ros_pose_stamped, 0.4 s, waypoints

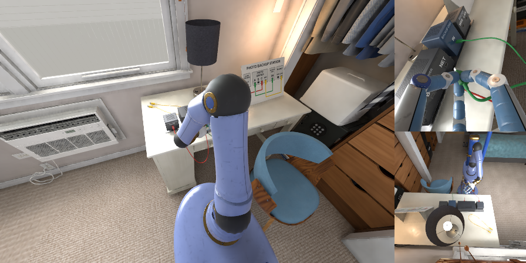R 504 -104 106, 57 -70 -42, -58 2 -81, 4, tips 0 -10 142, 9 4 142, -10 4 144. Base. Camera 14 126 655, 63 -22 -75, -33 -95 0
pose: {position: {x: 0.5045, y: -0.1039, z: 0.1062}, orientation: {x: -0.454, y: 0.711, z: -0.533, w: 0.061}}
gripper: {position: 0.0045}
thumb: {thumb_x: 0.0000, thumb_y: -0.0097, thumb_z: 0.1424}
index: {index_x: 0.0091, index_y: 0.0040, index_z: 0.1424}
middle: {middle_x: -0.0104, middle_y: 0.0037, middle_z: 0.1435}
base: {forward: 0.0000, left: 0.0000, turn_left: 0.000}

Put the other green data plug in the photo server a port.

pose: {position: {x: 0.5261, y: -0.0707, z: 0.0978}, orientation: {x: -0.571, y: 0.555, z: -0.604, w: -0.022}}
gripper: {position: 0.0000}
thumb: {thumb_x: 0.0010, thumb_y: -0.0037, thumb_z: 0.1394}
index: {index_x: -0.0058, index_y: -0.0013, index_z: 0.1325}
middle: {middle_x: 0.0037, middle_y: -0.0022, middle_z: 0.1344}
base: {forward: -0.0001, left: 0.0000, turn_left: 0.000}
